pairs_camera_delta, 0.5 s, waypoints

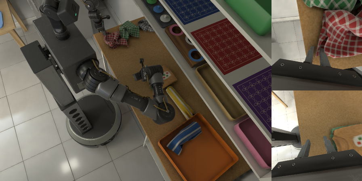R 18 -104 1378, -25 -2 97, 89 -40 22, 45. L -260 -487 1698, 23 40 89, 12 89 -44, 20. Base. Camera 2175, 2 -44 -90

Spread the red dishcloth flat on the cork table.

R: position x=+0 y=+0 z=+0 | L: position x=+1 y=+6 z=-1 rotation rx=+0.2 ry=-0.1 rz=+0.0 grip=-20 | base forward=+0 left=+0 turn_left=+0.0
